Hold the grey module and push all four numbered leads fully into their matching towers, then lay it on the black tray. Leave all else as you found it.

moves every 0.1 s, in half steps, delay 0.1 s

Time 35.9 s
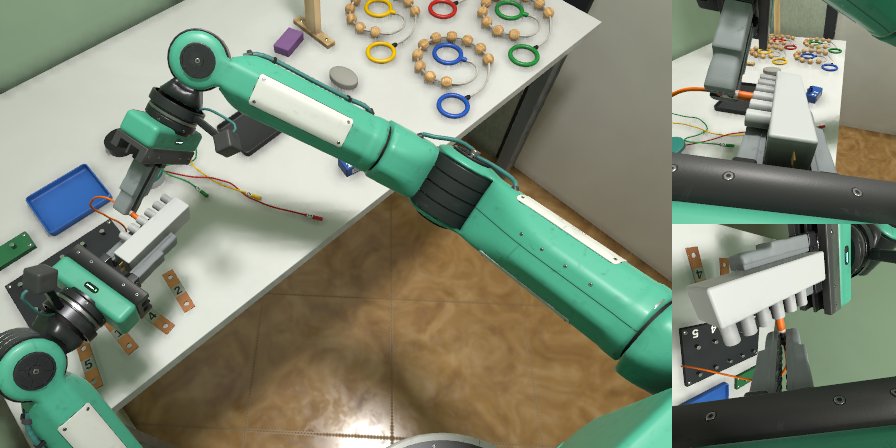C559 R429637333447560440478422441005e540641344 L441643328552513584583517446025e450703231

R524504483
R526504481
R522502483
R516502486
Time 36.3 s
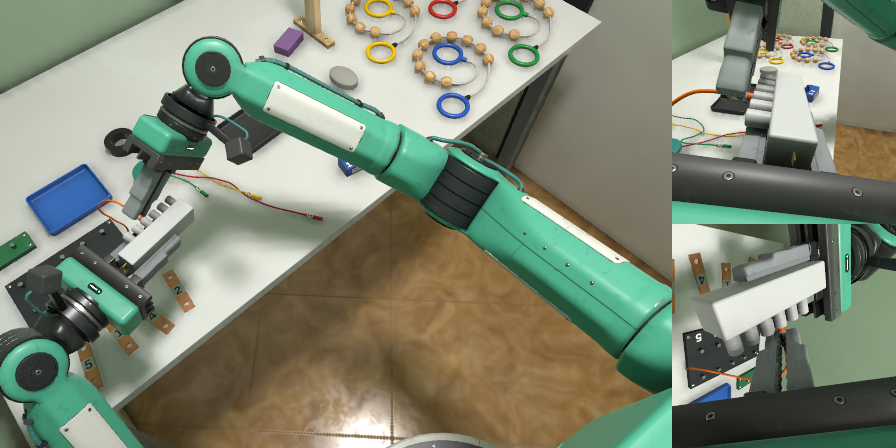C559 R432638331445560441478422441006e544645345 L442643328553514584582518445025e450704231

R505500493
R496498499
R492496501
R492496503
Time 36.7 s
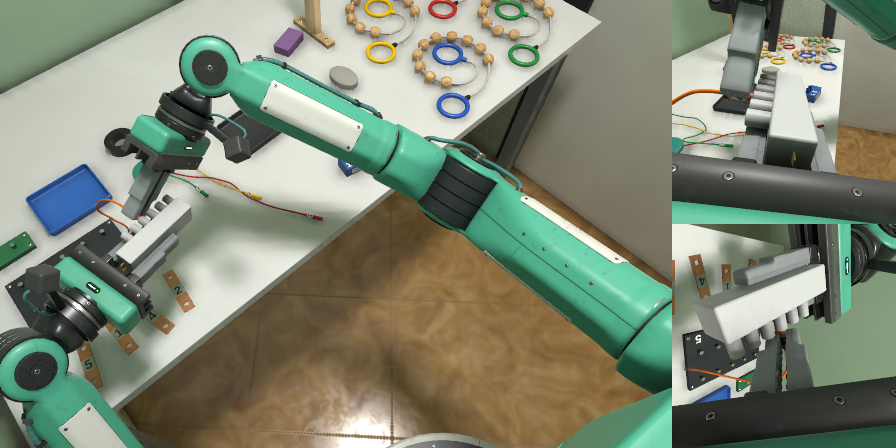C559 R431638331447560440478422441005e542644344 L441643328552513585583517447025e450703231

R496496502
hold
R500496502
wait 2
R504498500500500500500
hold
R502498500
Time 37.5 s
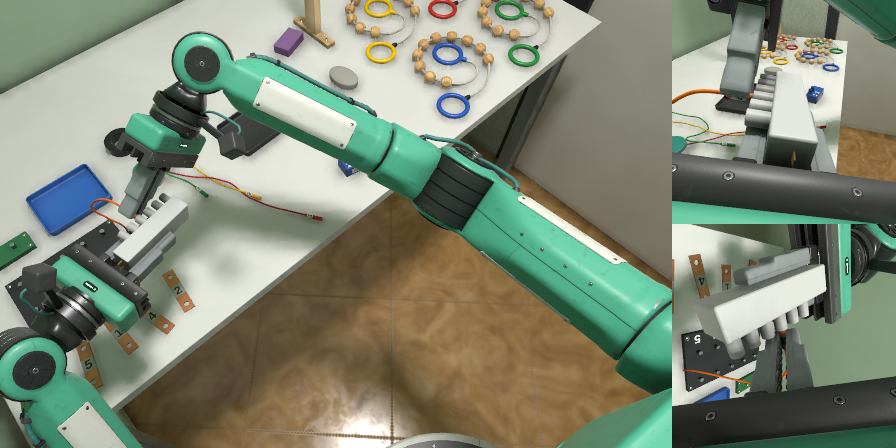C559 R430638332448560439478422441005e541643344 L441643329551513585583517447025e450703231

hold
R504498500
hold
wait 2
R502498498500500500510
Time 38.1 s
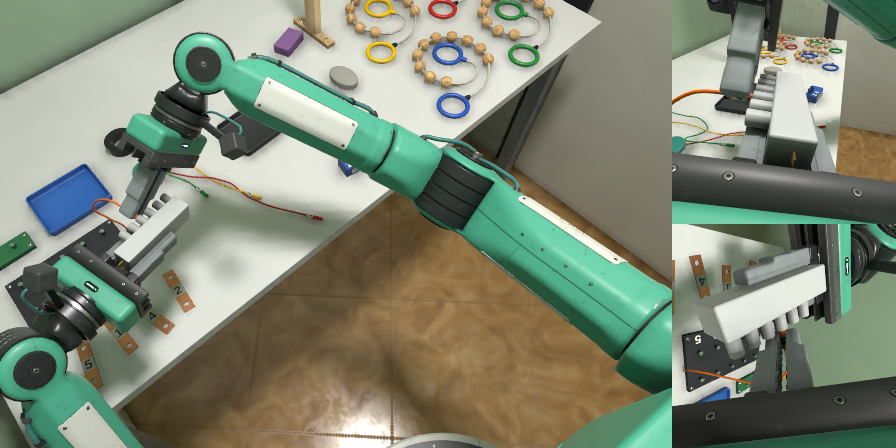C559 R431638332448560439478422441005e542643344 L441643329551514585583517447025e450703231

hold
hold
R502494504
R505490509
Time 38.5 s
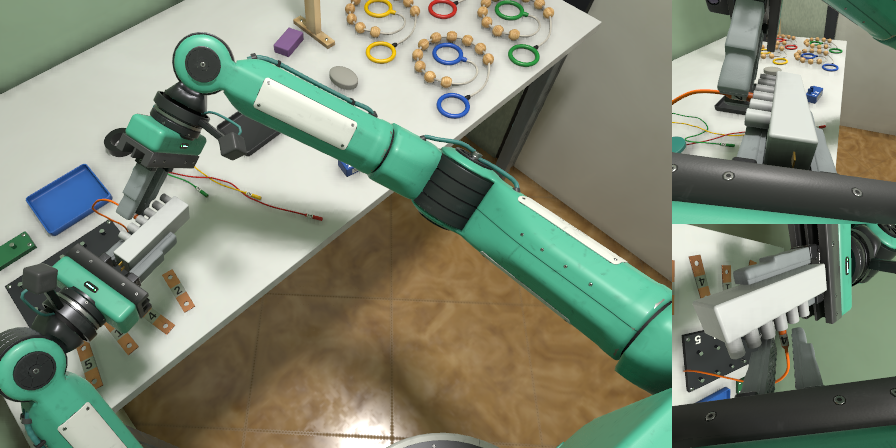C559 R431637332448560439478422441015e541643344 L441643328551513585583517447025e450703231

R509494521504502500500
R512504533509504495503
R512522547519506490500
R509544559526508485500
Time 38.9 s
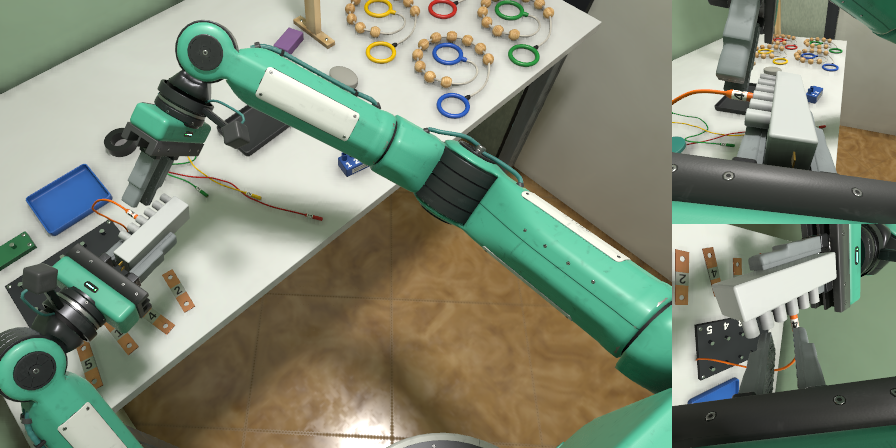C559 R432639339449567445474428436018e542640346 L441643328551513585583517447025e450703231

R505564570532510480500
R499576577537512477500
R497582577539514477500
R497582577542514479500
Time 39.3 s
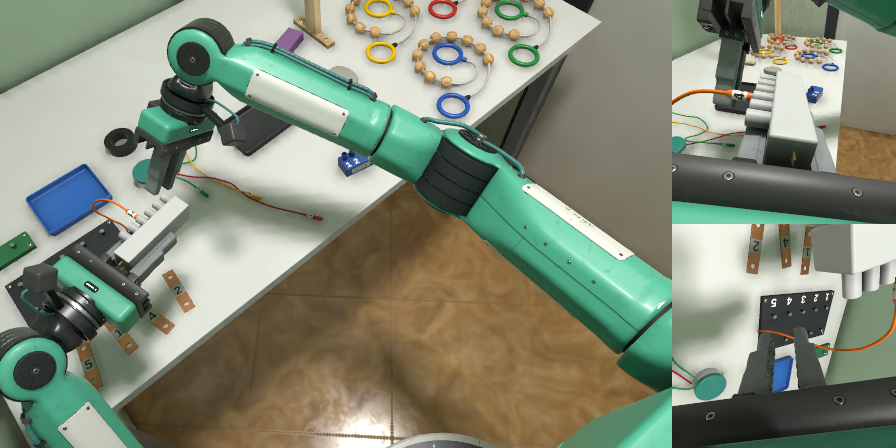C559 R432655356459586470457452423018e541635345 L441643328551513585583517447025e450703231

R500582579542514479500
R500582579542516479500
R499582575540516481500
R500578563534512486500
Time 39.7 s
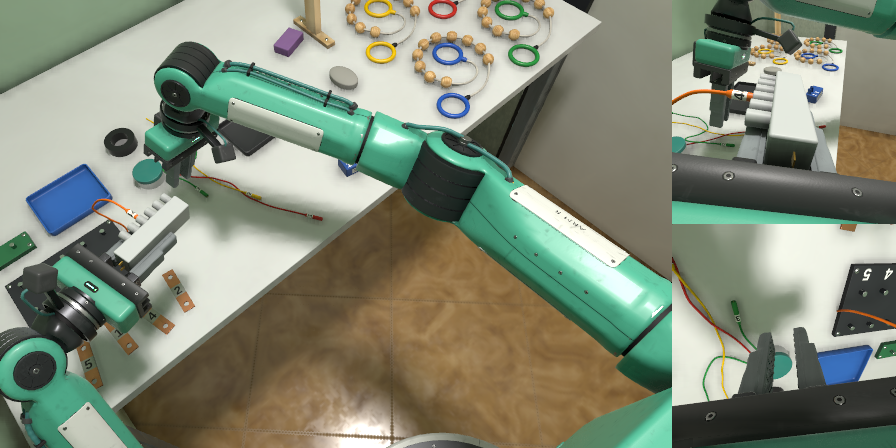C559 R432671371470595497445480419018e537633342 L441643328551513585583517447025e450703231

R500572546527510489500e470504469
R502564530519506494500
R502546516512504497500
R505530505
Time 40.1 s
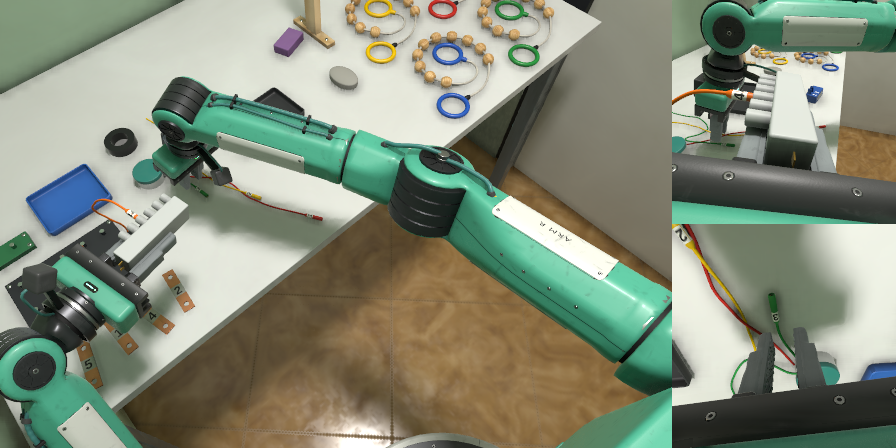C559 R432686381478596516440499420018e531634337 L441643328551513585583517447025e450703231

R502514498
hold
hold
hold
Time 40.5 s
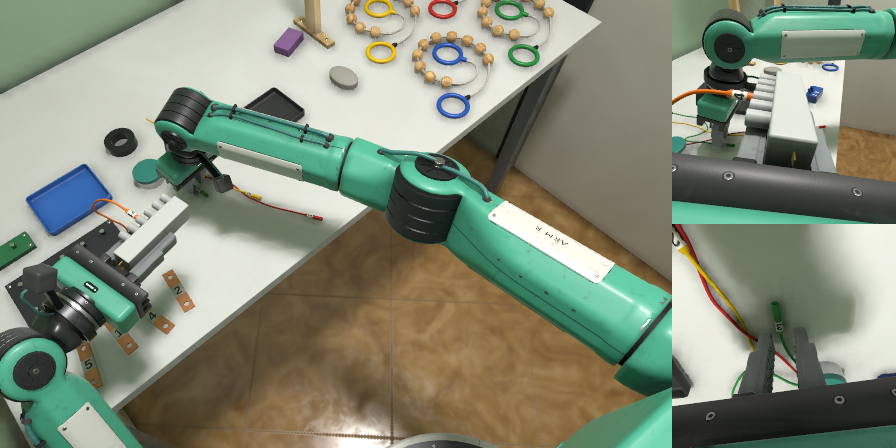C559 R432689381478596517439500421018e530636336 L441643328551513585583517447025e450703231

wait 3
R506496497
hold
R506498499
hold
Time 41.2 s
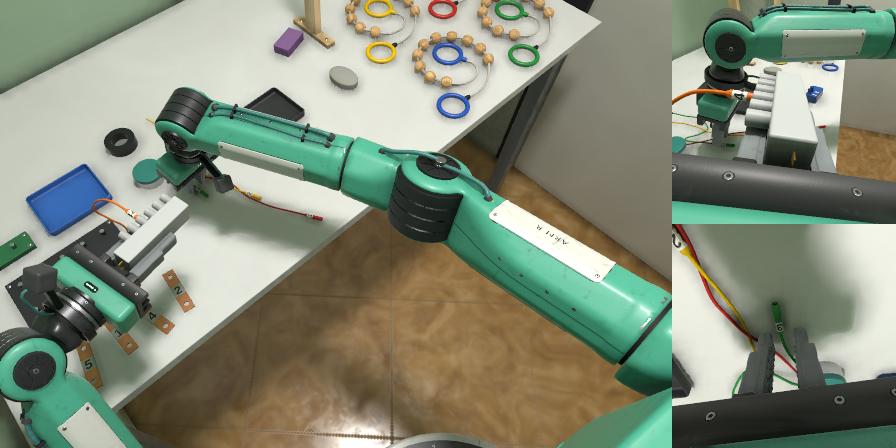C559 R432689381478596517439500421018e531636336 L441643328551513585583517447025e450703231

hold
R502502502500502502500
R500508504502504504500
R500512504502504504500
R500512504502504502500
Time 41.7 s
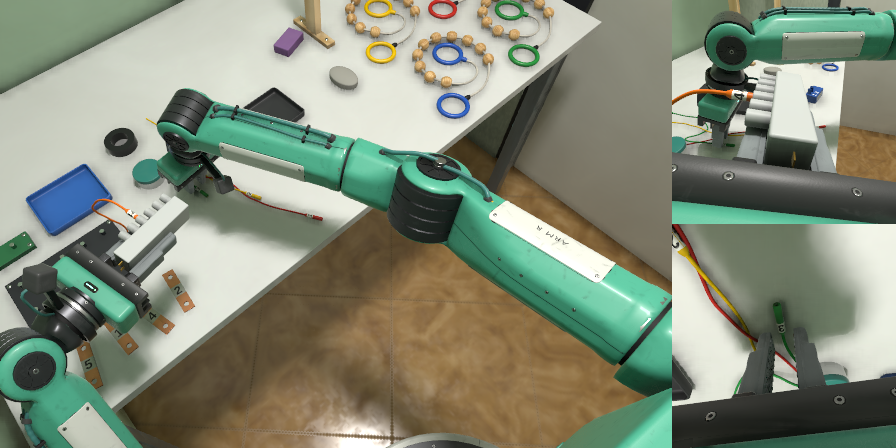C559 R432690382477596518438500422018e531637336 L441643328551513585583517447025e450703231

R502510502
R504506498
hold
hold
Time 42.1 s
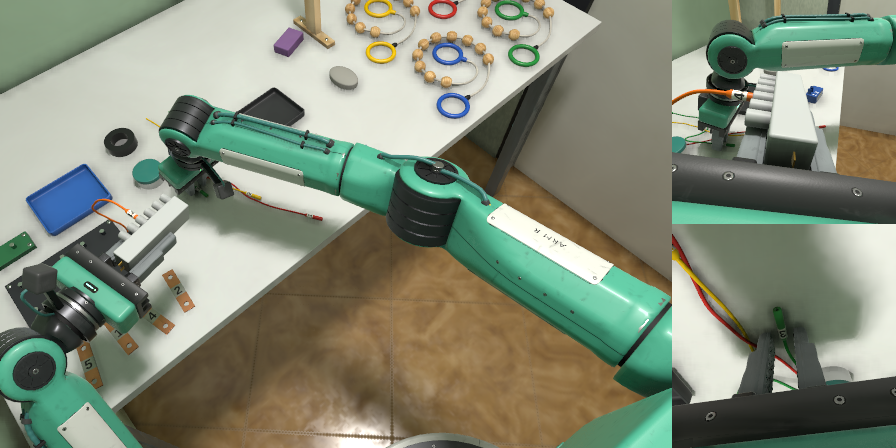C559 R432693383477595519437501423018e531638336 L441643328551513585583517447025e450703231

R504502500498500500482
hold
R501502494500500502500
R501502496
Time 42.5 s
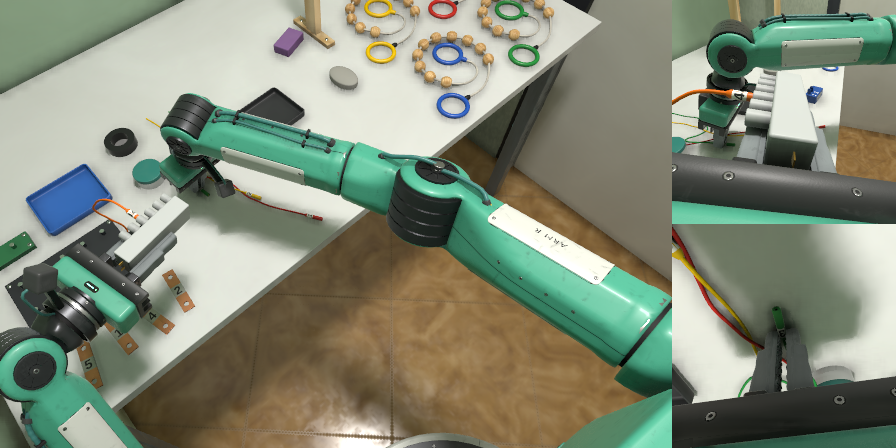C559 R432693383477595519436500423005e531638336 L441643328552513585583517447025e450703231

R501496496 L502498500
R501486496
R503466494498500500500
R505444491496500502500
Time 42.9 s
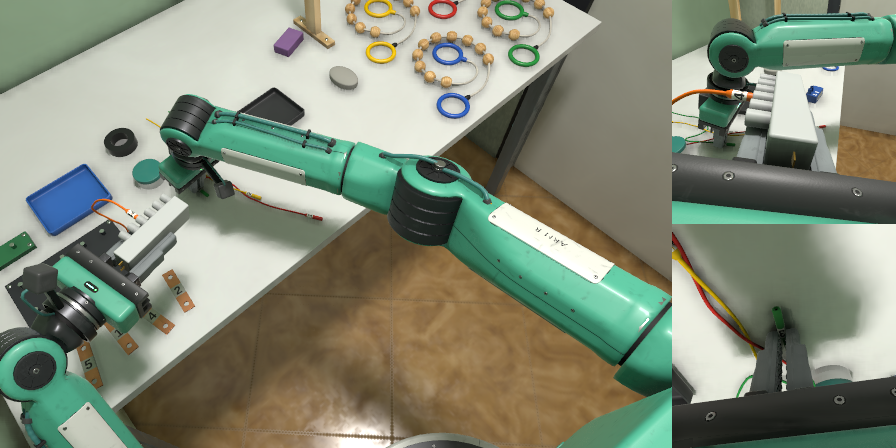C559 R432692383477595519436500423005e531638336 L441643328551513585583517447025e450703231

R504426481493498507500
R502414468488496514500
R502408451484492520500e539488536
R503406439479492525500e541494535
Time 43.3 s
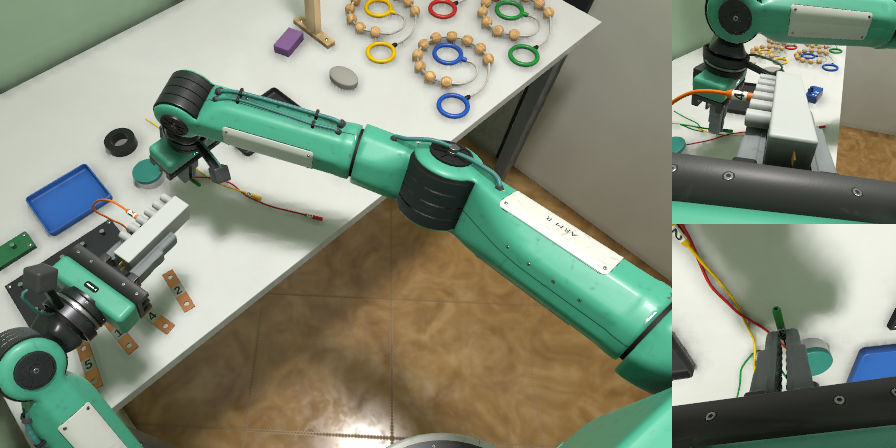C559 R431677379471595514438492422005e536634341 L441643328552513585583517447025e450703231

R502404431473490528500e538502528
R501404427473490529500e533510522
R501406427473490529500e528512517
R499404428473490529500e522510511
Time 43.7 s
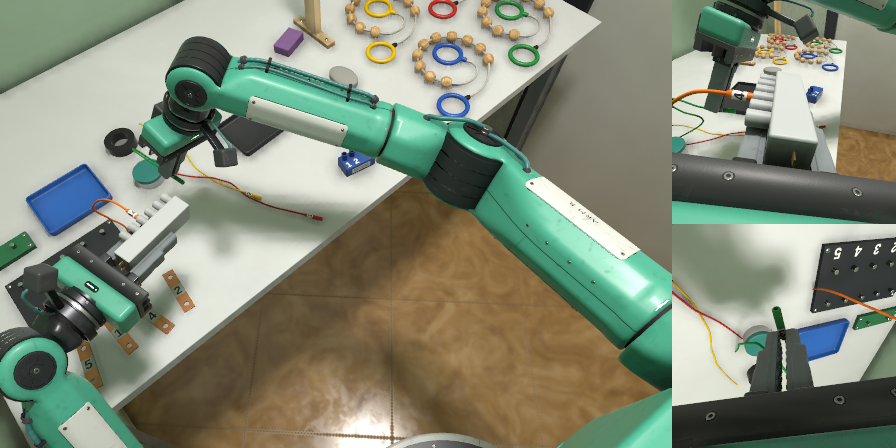C559 R431655362450586493448464422005e547635349 L441643328552513585583517447025e450703231

R499408430475492529500
R500416432477492529500
R499436440481492525500
R498460450484494518500
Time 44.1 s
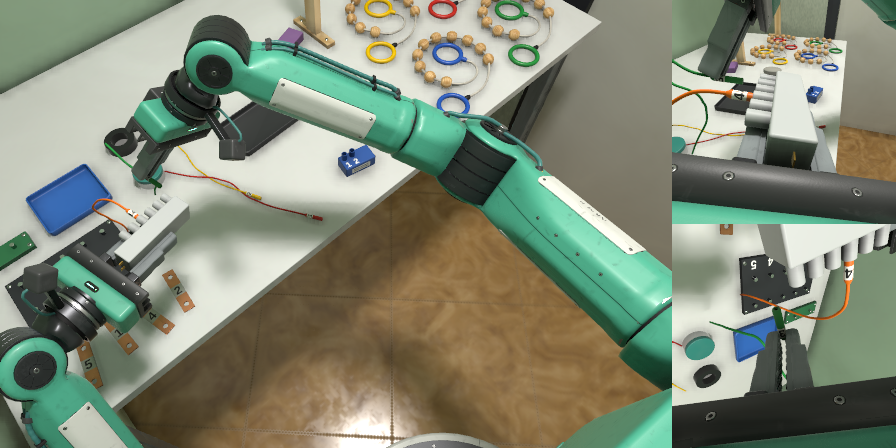C559 R430638349435573478462444427005e549637351 L441643328552513585583517447025e450704231

R495486458489498511500
R492506469
R493514479
R496514486
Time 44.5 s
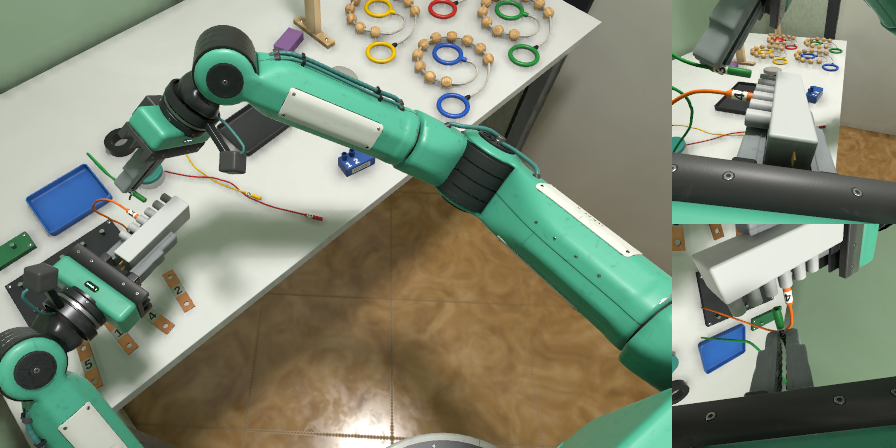C559 R428635339430565471469435431005e549642349 L441643329551513585583517447025e450704231

hold
R502500498
hold
hold
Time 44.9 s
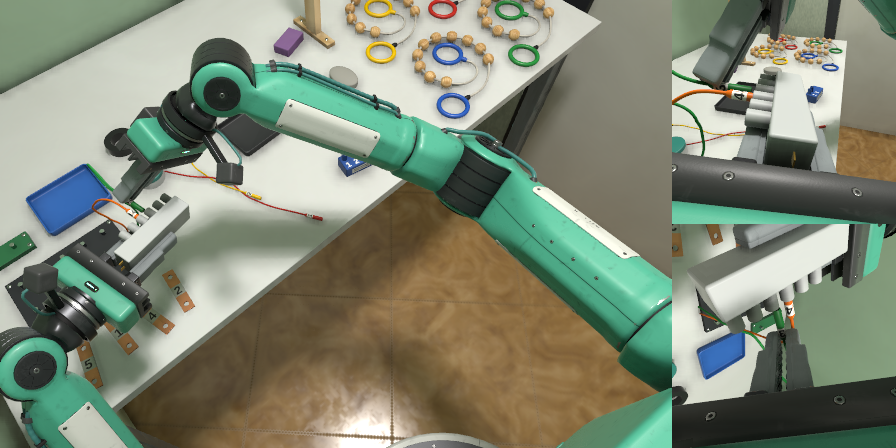C559 R428636338430565470469435431005e549643349 L441643329551513585583517447025e450704231

hold
hold
R502498500
hold
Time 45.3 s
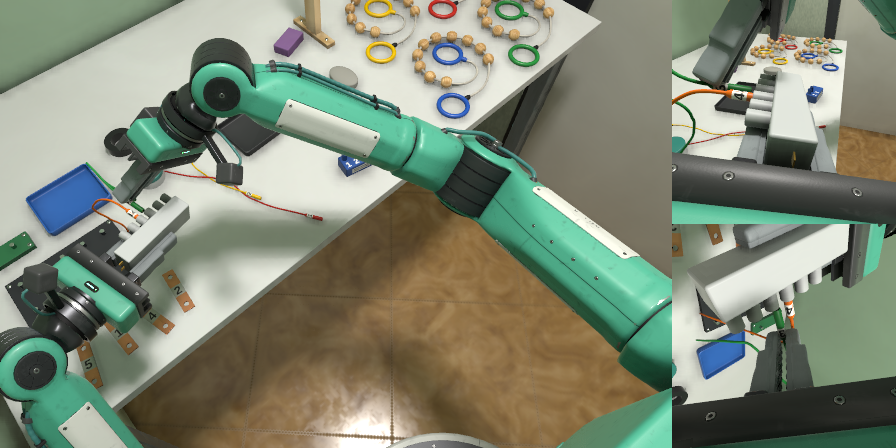C559 R428636338430565470469435431005e549643349 L441643328551513585583517447025e450704231

hold
R502498498
hold
hold
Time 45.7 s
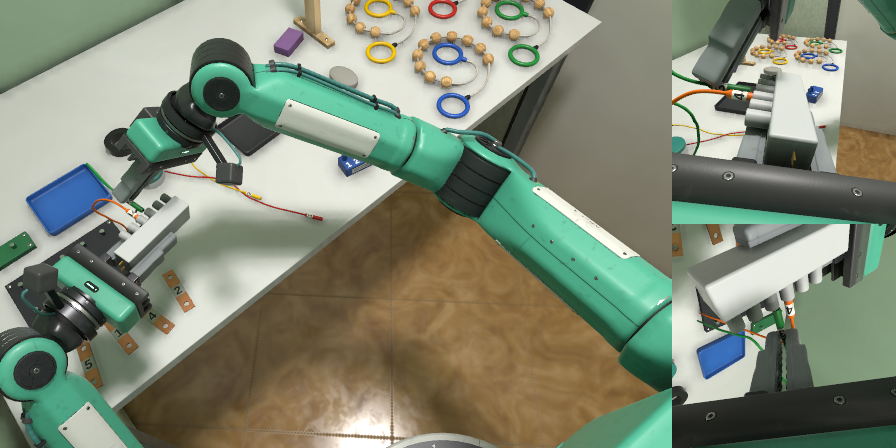C559 R427636338430565470469435431005e549643349 L441643329551513585583517447025e450704231

hold
hold
hold
hold
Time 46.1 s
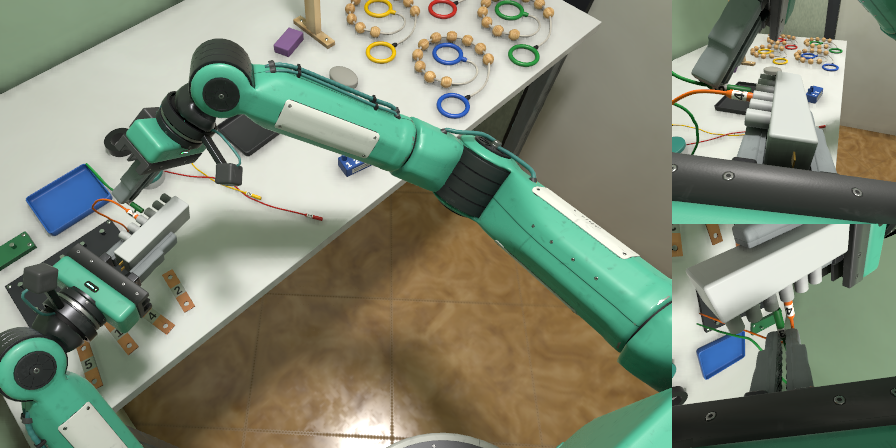C559 R427636338430565470469435431005e549643349 L441643329551513585583517447025e450704231

R504498501
R508498503502498500500
R510498499
R509498495
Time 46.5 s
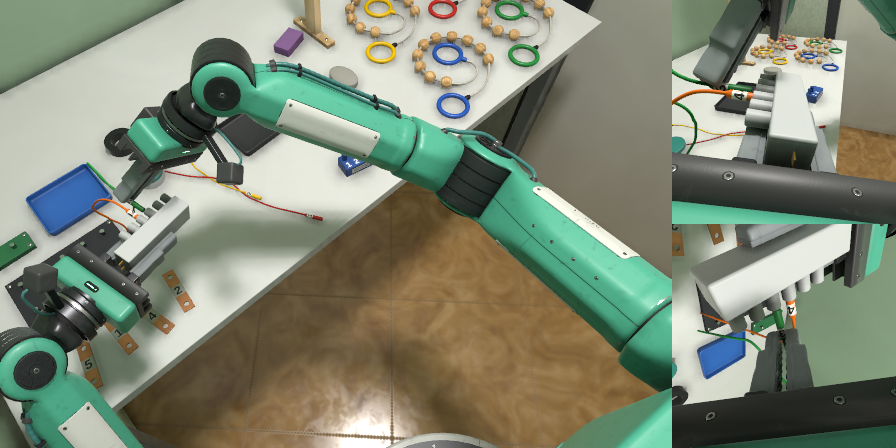C559 R428636339430565470469435430005e549643349 L441643329551513585583517447025e450704231

R509500495
R510500497
hold
hold
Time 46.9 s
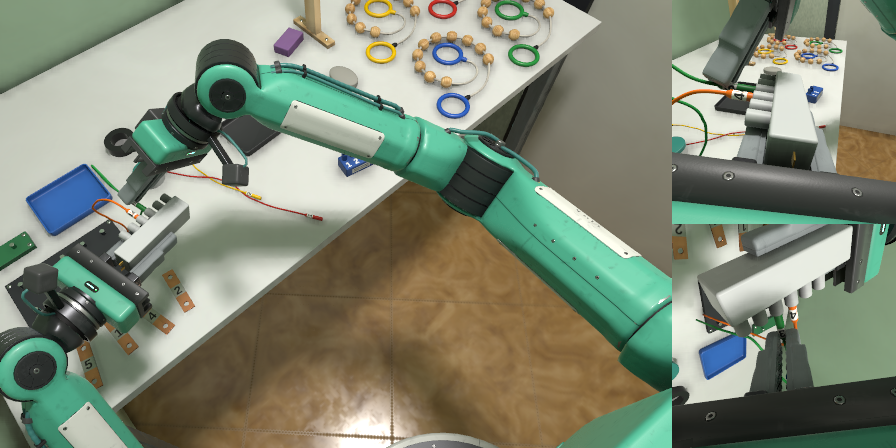C559 R429637338430565470470435430005e550644350 L441643328551513585583517447025e450704231

hold
hold
hold
hold
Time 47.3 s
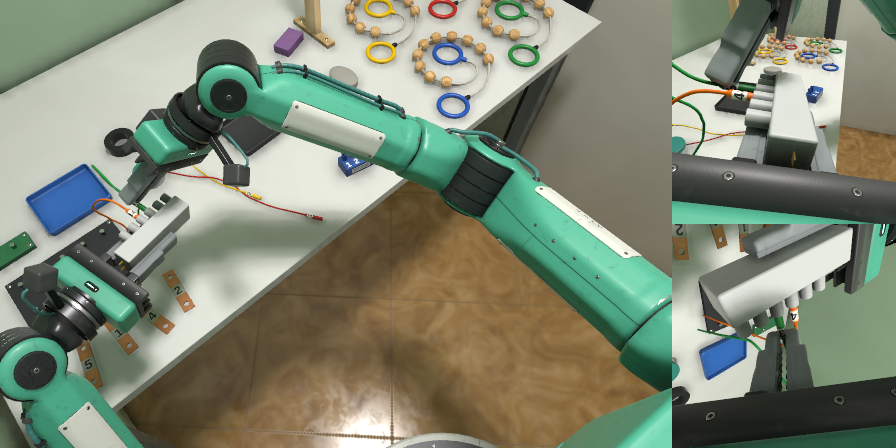C559 R429637338430565470470435430005e550644350 L441643329551513585583517447025e450704231

hold
hold
hold
hold
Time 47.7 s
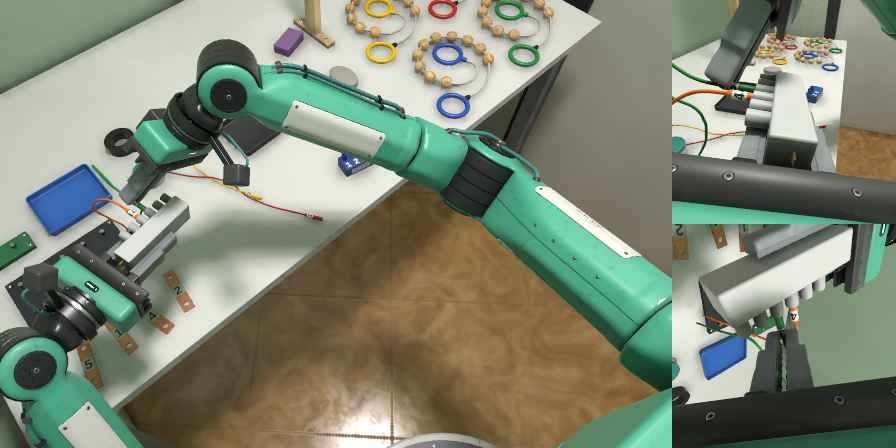C559 R429637338430565470470435430005e550644350 L441643329551514585583517447025e450704231

hold
R505498495
R511500493
R517502490
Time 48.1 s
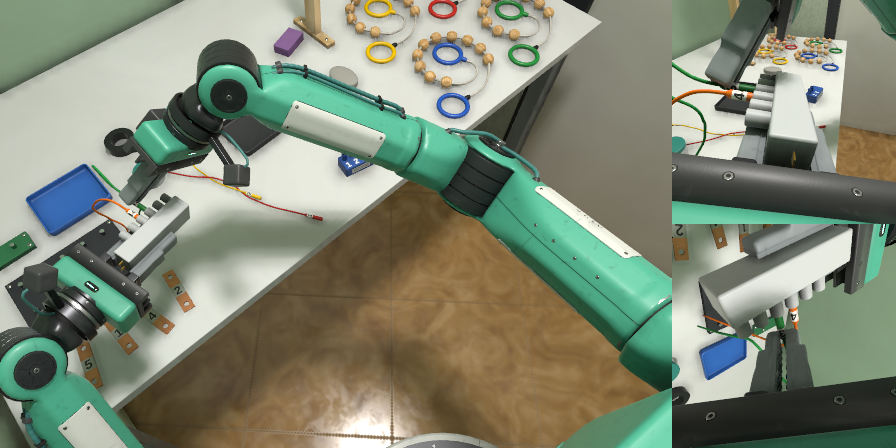C559 R430637337430565470470435430005e551644350 L441643329552513585583517447025e450704231

R521502487500500500500
R524504483
R526504481
R520504485
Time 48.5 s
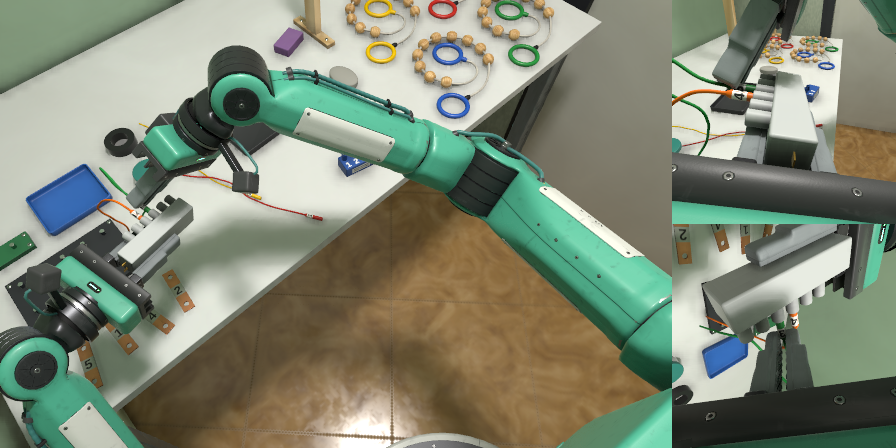C559 R433637336429564472469435430005e554646351 L442643328553514584582518445025e450704231

R516504486
R509502489
R499500494
R494498499
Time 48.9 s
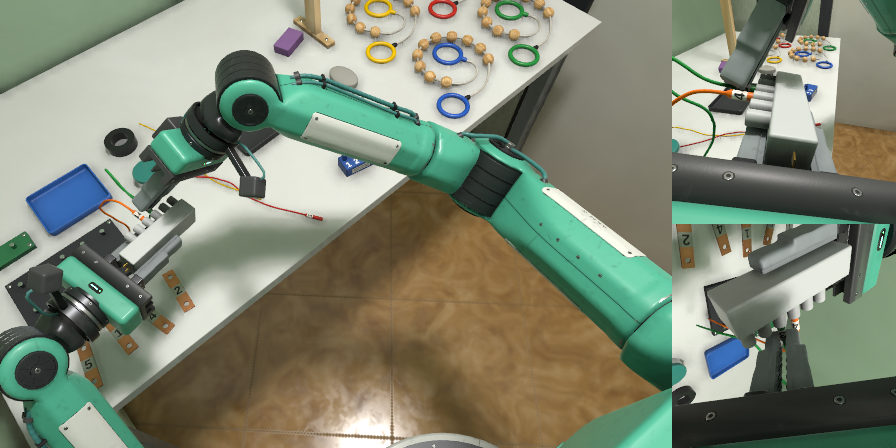C559 R434637336428564472469435430005e554647351 L442643328553514583581518445025e450704231

R494498501
R498496500
hold
R502498498
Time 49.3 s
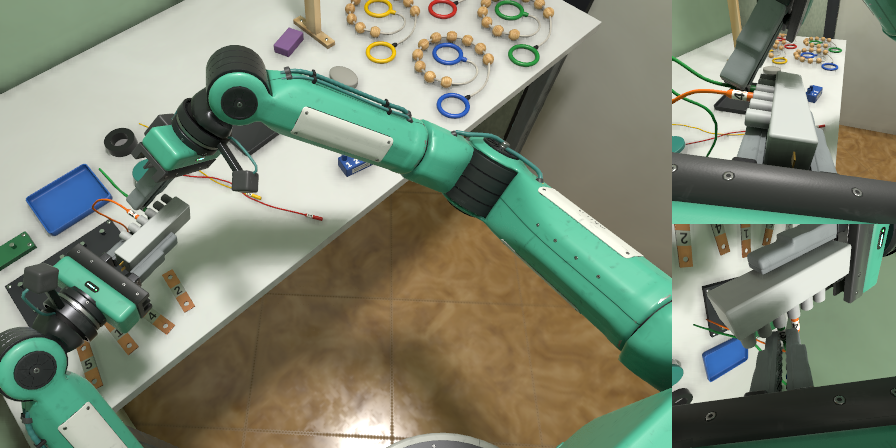C559 R432637336430565471469435430005e553645351 L441643329552514585583517447025e450704231

hold
hold
hold
hold
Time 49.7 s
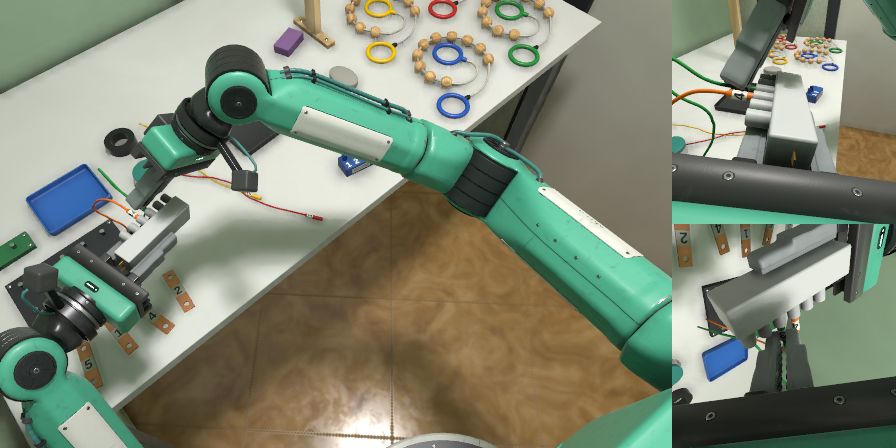C559 R432637336430565471469435430005e553645351 L441643328552514585583517447025e450704231

R500498500
R498498500
hold
R500496500502500502510
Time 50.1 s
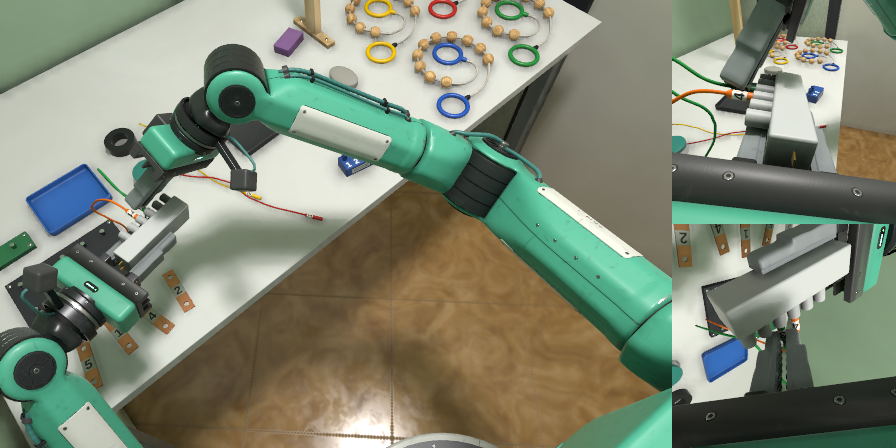C559 R432637336430565470469435430005e552645350 L441643329551514585583517447025e450704231

hold
R502498500
hold
R504498500
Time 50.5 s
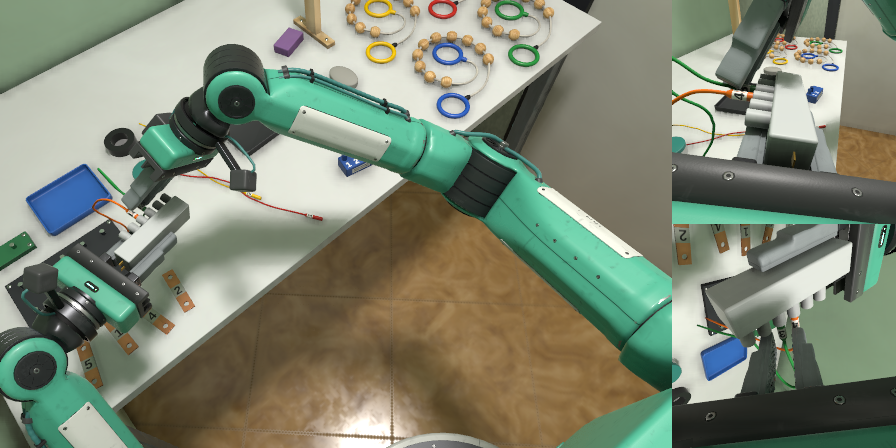C559 R431637336430565471470436430015e552645350 L441643328551513585583517447025e450704231

R510492501
R519488506e513494508
R530488518e520492514
R539494536502500498500
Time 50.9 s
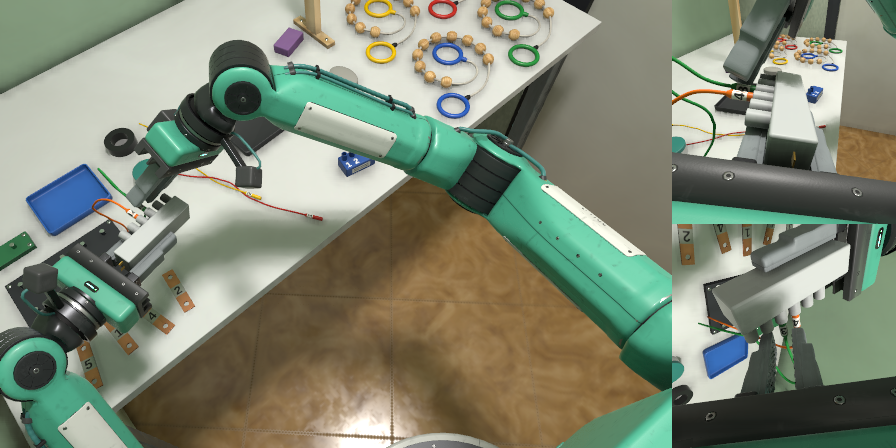C559 R434636337430565471470436429015e554645351 L441643328552513585583517447025e450703231

R541512551505498489500
R542534561510498483503
R538562566517496472500
R534580566522492463500
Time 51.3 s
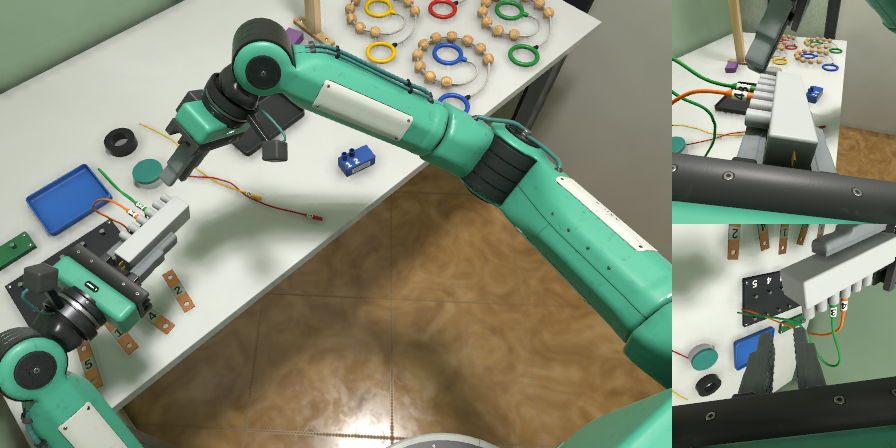C559 R443641350437573474465443426018e560643355 L441643329551513585583517447025e450703231

R530588563523492459500
R528592561525492457500
R530594563525490455500
R530592561525490455500
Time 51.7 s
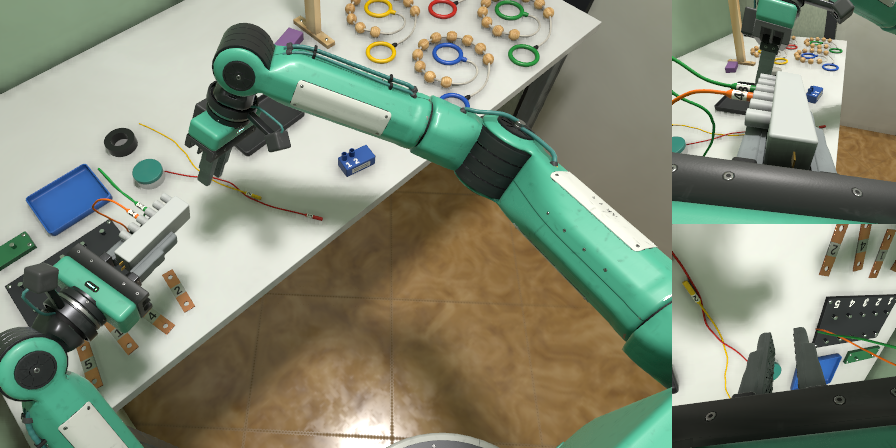C559 R449661364465593485456470416018e557638354 L441643329551514585583517447025e450703231

R527590557521492459500e455484475
R524586547518492466500e455488475
R518576534513494474500e463502474
R513562523508496483500
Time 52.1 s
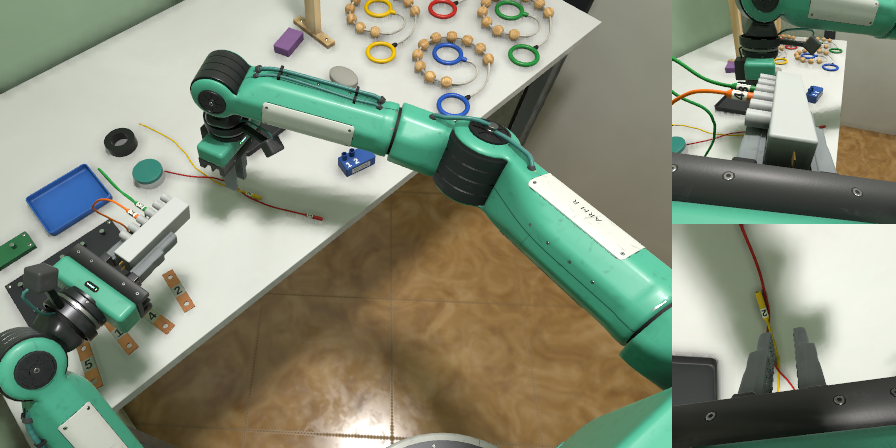C559 R455681376494600497456495410018e548635350 L441643329551513585583517447025e450703231

R507544509505498491500
R504526501
R504512498
hold
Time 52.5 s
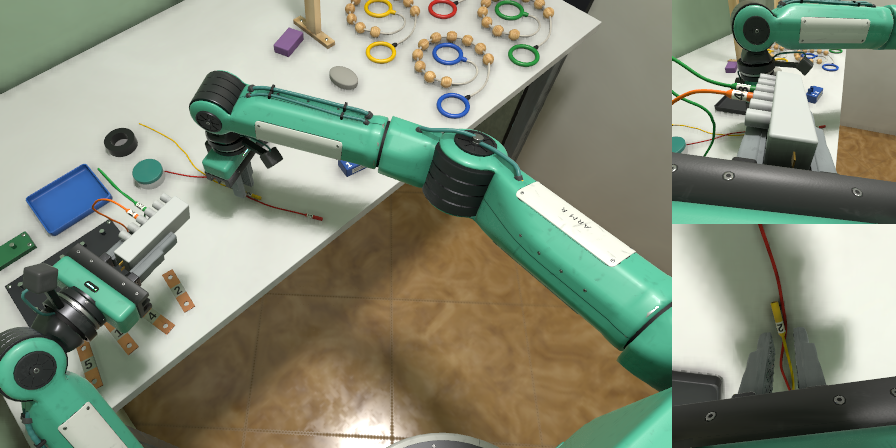C559 R456690378500600500457500410018e544638347 L441643329551513585583517447025e450703231

hold
hold
R502504502500498502500
R502510504500496502500
R502510502500496500500
